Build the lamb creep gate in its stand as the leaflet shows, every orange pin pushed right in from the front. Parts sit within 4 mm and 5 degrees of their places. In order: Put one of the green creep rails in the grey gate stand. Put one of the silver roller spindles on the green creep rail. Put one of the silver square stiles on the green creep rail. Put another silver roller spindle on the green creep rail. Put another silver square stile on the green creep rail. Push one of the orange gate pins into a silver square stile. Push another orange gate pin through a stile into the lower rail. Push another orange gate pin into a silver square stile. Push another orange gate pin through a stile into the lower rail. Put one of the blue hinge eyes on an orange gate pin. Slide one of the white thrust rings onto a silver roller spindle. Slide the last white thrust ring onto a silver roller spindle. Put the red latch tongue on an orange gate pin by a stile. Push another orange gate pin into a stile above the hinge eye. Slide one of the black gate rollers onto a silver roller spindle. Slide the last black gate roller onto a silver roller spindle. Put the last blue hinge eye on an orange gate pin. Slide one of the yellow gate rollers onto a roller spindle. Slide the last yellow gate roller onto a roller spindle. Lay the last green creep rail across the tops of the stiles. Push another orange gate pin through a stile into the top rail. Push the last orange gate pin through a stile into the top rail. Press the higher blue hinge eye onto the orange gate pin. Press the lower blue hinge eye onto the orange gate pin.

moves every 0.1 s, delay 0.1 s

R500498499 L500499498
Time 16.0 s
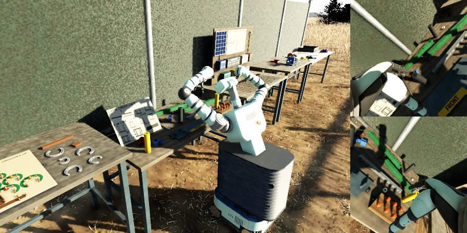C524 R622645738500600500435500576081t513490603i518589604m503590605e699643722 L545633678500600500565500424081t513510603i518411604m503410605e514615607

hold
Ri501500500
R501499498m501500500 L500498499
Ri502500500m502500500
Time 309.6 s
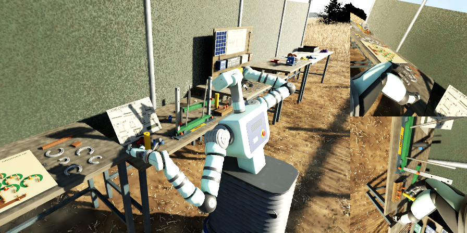C524 R630631669552569550415535540052t513507605i520572606m505572605e685610599 L442641476475519595597505524033t512484604i520438606m505438605e524688427

B493551500
B494547500
B494543501
B495539501
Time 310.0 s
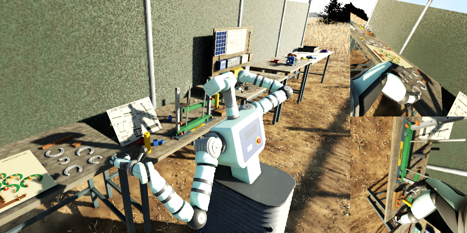C524 R617631650552569550415535540052t513507605i520572606m505572605e672610581 L429641458475519595597505524033t512484604i520438606m505438605e512688409

B496534500
B496530500
B496525500
B497521500
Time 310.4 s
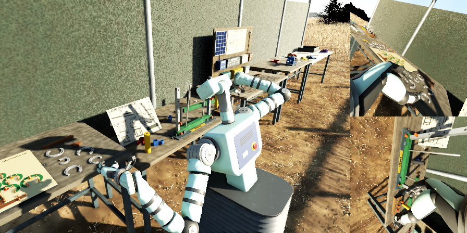C524 R608631638552569550415535540052t513507605i520572606m505572605e664610570 L420641445475519595597505524033t512484604i520438606m505438605e504688398

B498516500
B499511500
B499506500
hold
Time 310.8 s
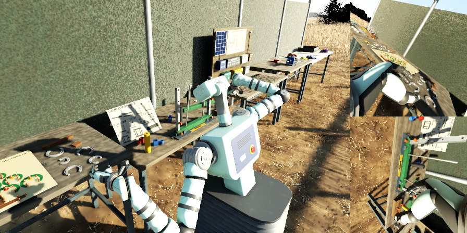C524 R604631633552569550415535540052t513507605i520572606m505572605e661610566 L416641440475519595597505524033t512484604i520438606m505438605e500688394

hold
hold
hold
hold
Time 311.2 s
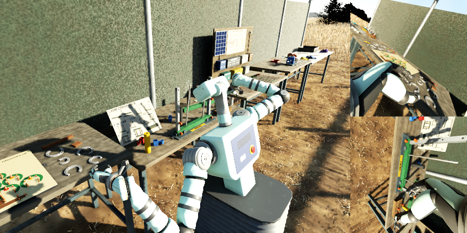C524 R605632633552569550415535540052t513507605i520572606m505572605e661610566 L417641440475519595597505524033t512484604i520438606m505438605e500688394

R491493496498502503500
R480488493496503507500
R468485491495505510500
R460485490493507513500
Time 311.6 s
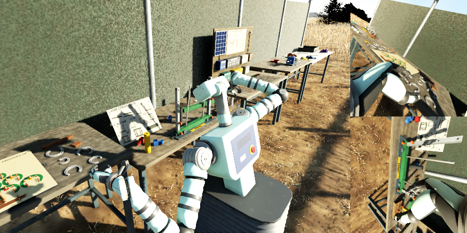C524 R598628631548575546414530541052t513507605i520572606m505572605e657607571 L417641440475519595597505524033t512484604i520438606m505438605e500688394

R457489490492508515500
R457494490492507515500e479501530
R458500491492507515500
R458505493491507515500
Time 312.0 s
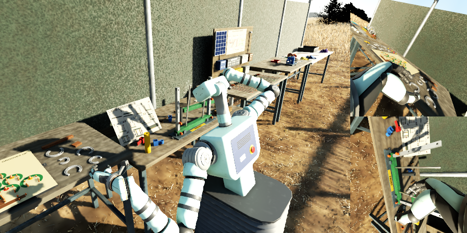C524 R578625627535588531414517549052t513507605i520572606m505572605e648606584 L416641440475519595597505524033t512484604i520438606m505438605e500688394

R459510493491507515500
R460513494492507515500
R460516494492507516500
R460519495491507516500
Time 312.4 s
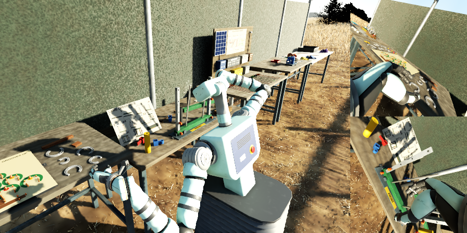C524 R558631624516597516418504557053t513507605i520572606m505572605e639608594 L416641440475519595597505524033t512484604i520438606m505438605e501688393

R462522496491507515500
R463525496491507515500
R463526496492507515500
R463528496492507515500
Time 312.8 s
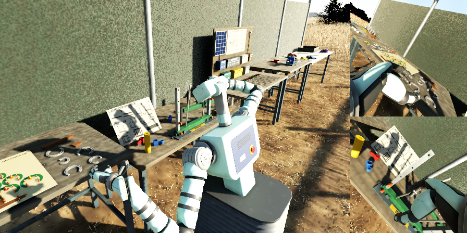C524 R540642622495600501425495566053t513507605i520572606m505572605e632613601 L416641440475519595597505524033t512484604i520438606m505438605e501688393

R464529496491506516500
R465529496491506516500
R466530496491507515500
R466531496491507515500
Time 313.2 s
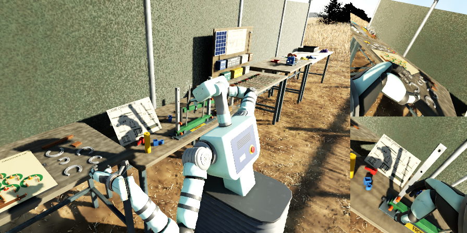C524 R522655621472595490435489575053t513507605i520572606m505572605e624621607 L416641440475519595597505524033t512484604i520438606m505438605e501688393

R466531497491507515500e478525512
R467531497492507515500
R468531495492507515500
R468531495491507515500
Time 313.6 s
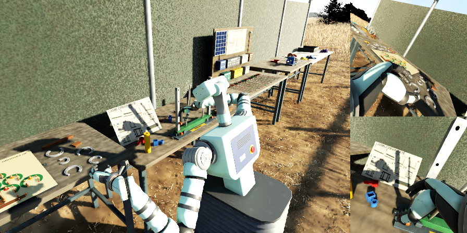C524 R506669619450584481446486583053t513507605i520572606m505572605e614634612 L416641440475519595597505524033t512484604i520438606m505438605e501688394

R468530496491507515500
R469529496491508515500
R470528495491508514500
R470527494491507514500
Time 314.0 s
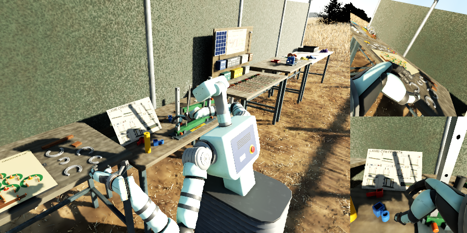C524 R490682617430568477459489590053t513507605i520572606m505572605e604655611 L416641440475519595597505524033t512484604i520438606m505438605e501688394

R470527494491507515500
R471526494491508515500e475552478
R472524494491508514500
R473522493492507514500
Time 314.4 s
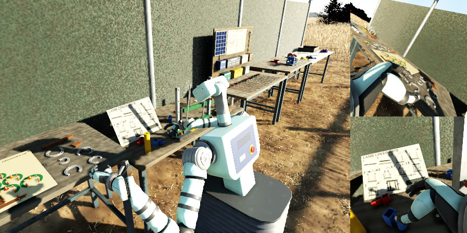C524 R476694615415547477471495596053t513507605i520572606m505572605e593677603 L416641440475519595597505524033t512484604i520438606m505438605e501688393

R478517494494506512500
R485512495496505508500
R493505497498503504500
hold
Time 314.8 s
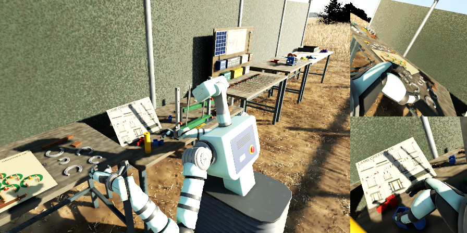C524 R467700612407532480479500598053t513507605i520572606m505572605e586689593 L416641440475519595597505524033t512484604i520438606m505438605e501688393

hold
R502499501
R500501500
R496510500
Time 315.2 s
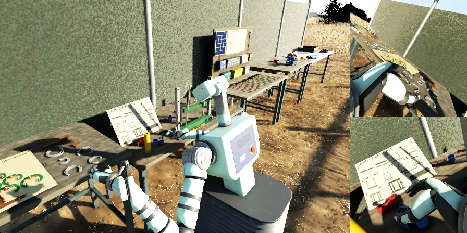C524 R466701612407531480479500598053t513507605i520572606m505572605e585689592 L416641440475519595597505524033t512484604i520438606m505438605e501688393

R492519499500501500500
R490522498e486508488
R491519498
R493513498
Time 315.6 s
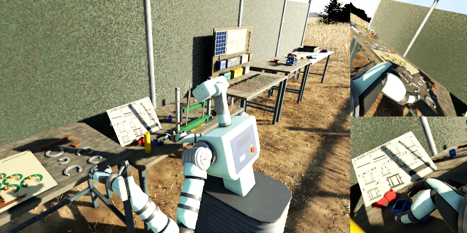C524 R462710612407531481480500598053t513507605i520572606m505572605e580693587 L416641440475519595597505524033t512484604i520438606m505438605e501688393

R496509499
R499504499
hold
hold
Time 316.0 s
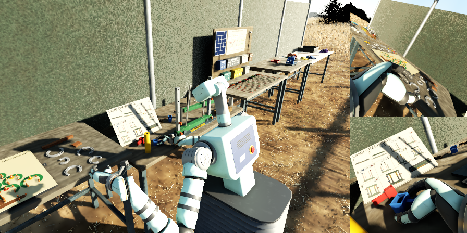C524 R461713612407531481480500598053t513507605i520572606m505572605e578694585 L416641440475519595597505524033t512484604i520438606m505438605e501688393

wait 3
R501498501
hold
R502498501
hold
R501498500
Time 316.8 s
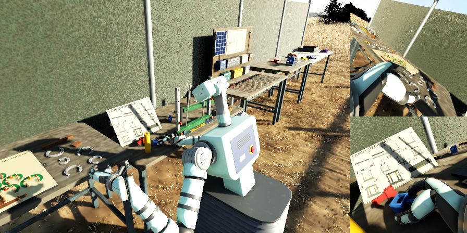C524 R461713612407531481480500598053t513507605i520572606m505572605e579694585 L416641440475519595597505524033t512484604i520438606m505438605e501688393

Rt500502500i500498500m500497500
Rt500504500i500496500m500495500
Rt500504500m500495500
Rt500504500i500496500m500495500
Rt500504500i500495500m500495500
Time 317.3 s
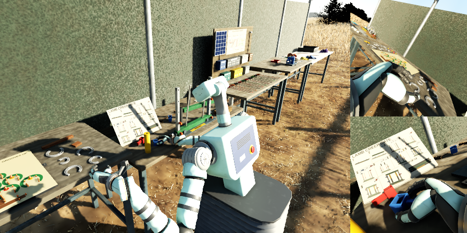C524 R461713612407531481480500598045t513510605i520568606m505568605e578694585 L416641440475519595597505524033t512484604i520438606m505438605e501688393

Rt500504500i500495500m500495500
Rt500504500i500495500m500495500
Rt500504500i500494500m500495500
Rt500504500i500494500m501495500
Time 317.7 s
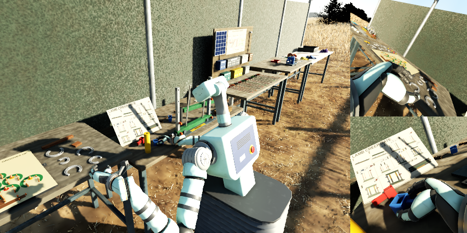C524 R461713612407531481480500598035t513514605i520562606m505562605e578694585 L416641440475519595597505524033t512484604i520438606m505438605e501688393

Rt500499500i500494500m501497500
Rt500504499i500498499m500498499
Rt501511498i500496498m499496498
Rt501517497i499494498m499494498
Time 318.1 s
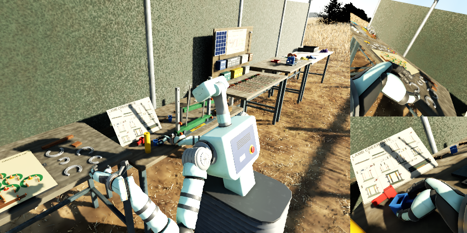C524 R461713612407531481480500598032t513514605i520559606m505559605e578694585 L416641440475519595597505524033t512484604i520438606m505438605e501688393

Rm500494498
Rt501516497i499492499m500493498
hold
hold
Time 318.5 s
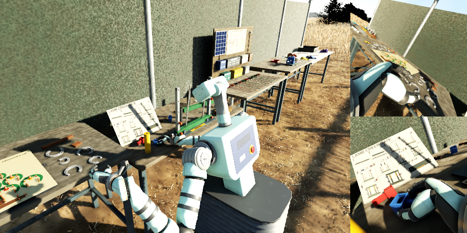C524 R461713612407531481480500598030t513516604i520559605m505559605e578694585 L416641440475519595597505524033t512484604i520438606m505438605e501688393

R501496500
R501492500
R501482500
R502472500
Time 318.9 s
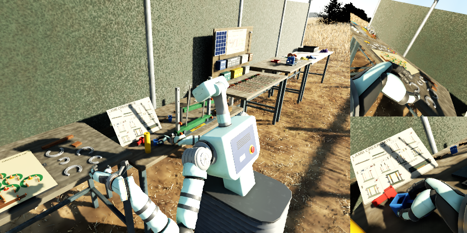C524 R461711612407531481480500598030t512516604i520559606m505559605e579693587 L416641440475519595597505524033t512484604i520438606m505438605e501688393

R502467499e501486515
R501467499e500485515
R501479500
hold
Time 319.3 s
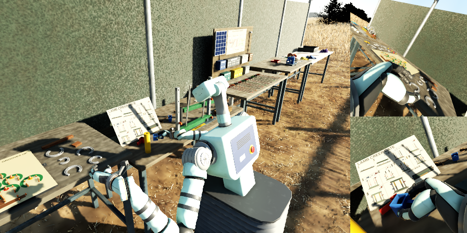C524 R461698612407531481480500598030t512516604i520559606m505559605e580688592 L416641440475519595597505524033t512484604i520438606m505438605e501688393

Rt503516497i499492498
hold
R502497500
R502491502502500497500
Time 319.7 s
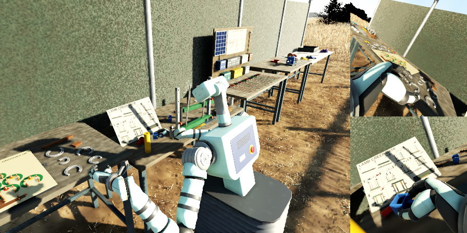C524 R461698612407531481480500598030t512516605i520559606m505559605e580688592 L416641440475519595597505524033t512484604i520438606m505438605e501688393

R503484505504501492500
R504474507506502488500
R506466508508502485500
R508462508509501484500e492463521
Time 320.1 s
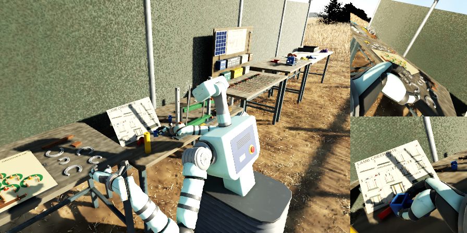C524 R462690615412545486482496598030t512516605i520559606m505559605e578678600 L416641440475519595597505524033t512484604i520438606m505438605e501688393

R509460508509501483500e491462519
R509459508508502483500e489464514
R509459507508502483500e487466511
R510458507509501483500e486466508
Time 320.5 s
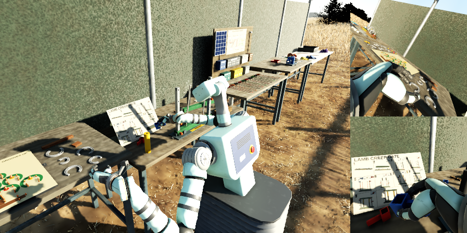C524 R466674619427568495482488598030t513516605i520559606m505559605e574662607 L416641440475519595597505524033t512484604i520438606m505438605e501688393

R510459506509501483500e486467506
R511458506509501483500e485467503
R511460506509501483500e485468501
R511460506509502484500
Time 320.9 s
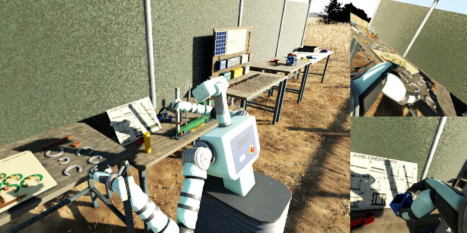C524 R471657622447585506479480596030t513516605i520559606m505559605e569647609 L416641440475519595597505524033t512484604i520438606m505438605e501688393

R511462506509502484500
R511463506509501483500
R511465506510501483500
R510466506510501483500
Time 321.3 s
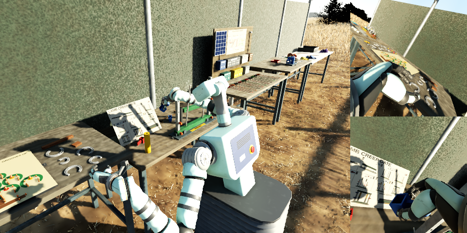C524 R476641625471594519475473593030t513516605i520559606m505559605e562634607 L416641440475519595597505524033t512484604i520438606m505438605e501688393

R510467505509501484500
R511469505509502484500
R511470505510502483500
R511472505510501483500
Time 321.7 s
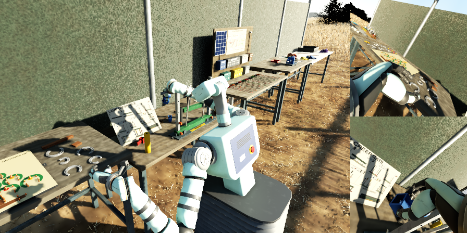C524 R481628628496594533469468589030t513516605i520559606m505559605e557624603 L416641440475519595597505524033t512484604i520438606m505438605e501688393

R511474505509501484500
R510476506509501484500
R510478505510501484500
R510480505510501484500
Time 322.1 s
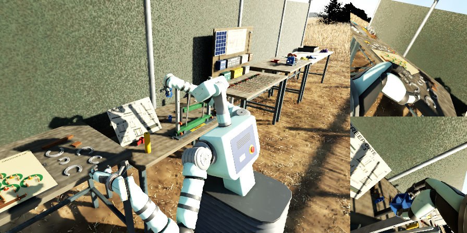C524 R486617631521587545461465585030t514516605i520559606m505559605e553617600 L416641440475519595597505524033t512484604i520438606m505438605e501688393

R510481505509501484500
R510483505509501484500
R510485506510501484500
R510487506510501483500
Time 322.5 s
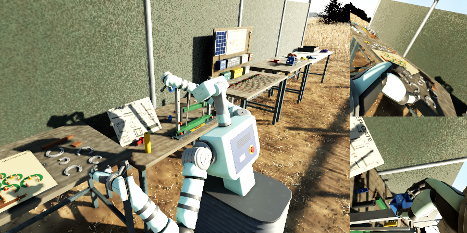C524 R490609634542571556453464581030t514516605i520559606m505559605e551613597 L416641440475519595597505524033t512484604i520438606m505438605e501688393

R509489505510501483500
R509491506510501484500
R509493506509501484500e503495500
R509494506509501484500
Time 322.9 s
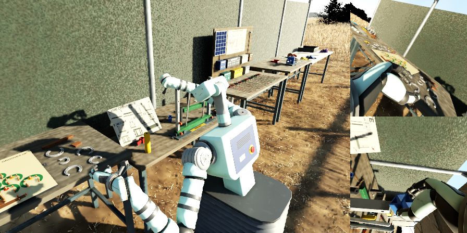C524 R494605637559549564445466576030t514516605i520559606m505559605e552612597 L416641440475519595597505524033t512484604i520438606m505438605e501688393

R509495506510500484500
R509498507510500484500
R509500507509501484500t499516496
R508501507509502484500
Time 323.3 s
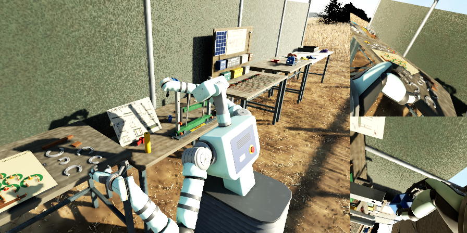C524 R497603640569523569437470572030t514516605i520559606m505558605e555612599 L416641440475519595597505524033t512484604i520438606m505438605e501688393

R508503507510501484500
R508505507510501484500
R508505507509501485500
R506504506507501488500e506500503
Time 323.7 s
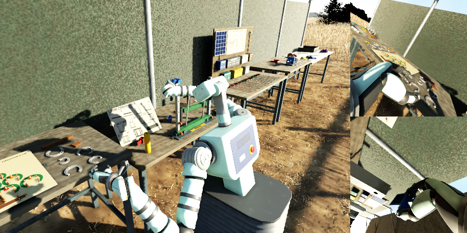C524 R500604644572494569432476569030t513516604i520559606m505559605e558613602 L416641440475519595597505524033t512484604i520438606m505438605e501688393

R505503504505501492500e503498501
R504501501503500496500
R502499500
hold
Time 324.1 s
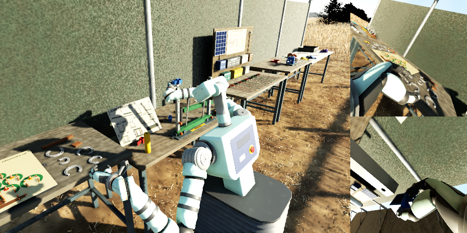C524 R501605645571482568430480568030t513516604i520559606m505559605e560613602 L416641440475519595597505524033t512484604i520438606m505438605e501688393

hold
hold
hold
R503499499
hold
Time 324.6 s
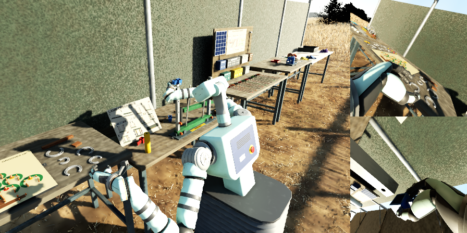C524 R501605645571482568430480568030t513516604i520559606m505559605e560613602 L416641440475519595597505524033t512484604i520438606m505438605e501688393

hold
hold
R502504500496500500500
R502510500493499500500
R501510500495499501500
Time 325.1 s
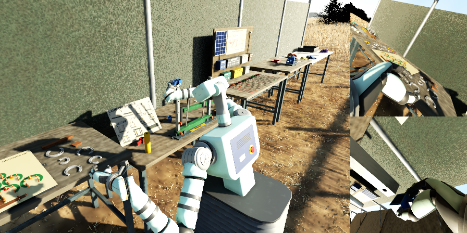C524 R501607645571485569430482569030t513516604i520559606m505559605e560614603 L416641440475519595597505524033t512484604i520438606m505438605e501688393

R501507500
R499504499499500500500
R496500499
R496499499500500498500
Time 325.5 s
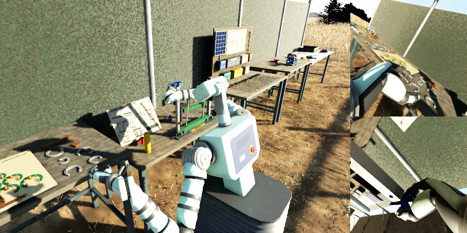C524 R500611645571487570429484569030t513516604i520559606m505559605e558615603 L416641440475519595597505524033t512484604i520438606m505438605e501688393

R498500499500500496500
R500500500500500494500
R501501500500499492500
R502502500500499491500
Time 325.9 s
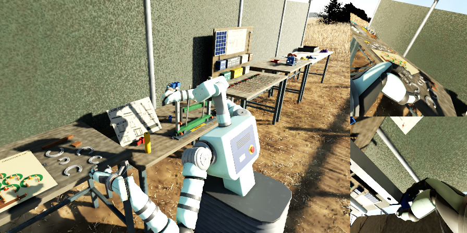C524 R499611645569482570428490569030t513516604i520559606m505559605e558615602 L416641440475519595597505524033t512484604i520438606m505438605e501688393

R502502500500500491500
R502501499500501491500
R502502499500500492500
R503504500
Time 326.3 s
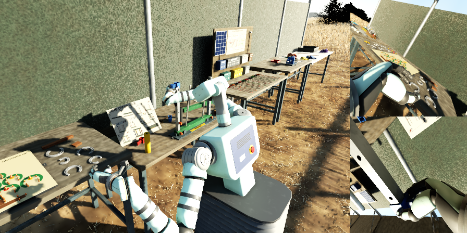C524 R498613645566472570427500569030t513516604i520559606m505559605e559615603 L416641440475519595597505524033t512484604i520438606m505438605e501688393

R504505500500500499500
R503504500
hold
hold
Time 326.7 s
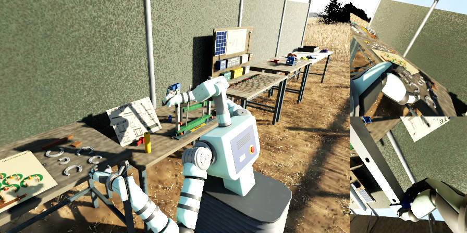C524 R499615645565471570427502569030t512516604i520559606m505559605e559616603 L416641440475519595597505524033t512484604i520438606m505438605e501688393

hold
hold
R502504500500500501500e497502499
R502511500500500502500e497504499
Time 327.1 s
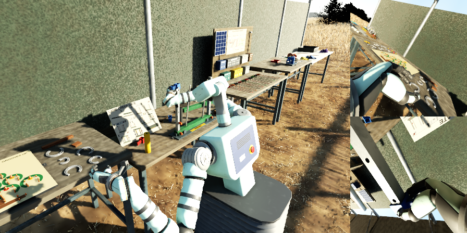C524 R499616645565471570427502569030t512516604i520559606m505559605e559616603 L416641440475519595597505524033t512484604i520438606m505438605e501688393

R502513499499500502500
R503514499499500502500
R503519500499501502500
R502525500
